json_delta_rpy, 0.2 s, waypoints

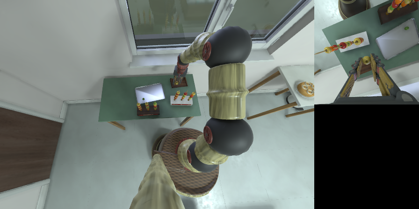R 574 131 262, 2 1 -100, 7 100 1, 28. Base. Camera 34 204 1083, 35 6 -93, 18 -98 0

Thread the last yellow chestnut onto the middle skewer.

{"arm": {"position": {"x": -29.2, "y": -55.2, "z": 28.0}, "rotation": {"roll": -0.3, "pitch": 0.6, "yaw": 8.7}, "grip": 0.19}, "base": {"forward": 0.6, "left": 0.2, "turn_left": 0.0}}
